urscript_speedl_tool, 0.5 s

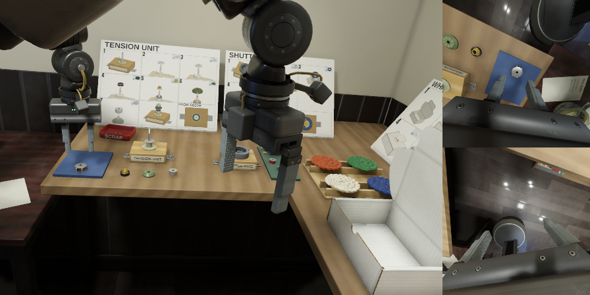R 68 245 429, 0 100 0, 56 0 -83, 110. L -320 391 787, 0 100 0, -96 0 -28, 42. Camera 462, 4 41 91, 100 -10 0

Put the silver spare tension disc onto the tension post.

speedl(in_tool([0.000, 0.000, 0.000, 0.00, 0.00, 0.00]), a=5) # right
rq_move(0) # right
speedl(in_tool([-0.002, -0.001, 0.003, 0.00, 0.00, 0.00]), a=5) # left
rq_move(157) # left
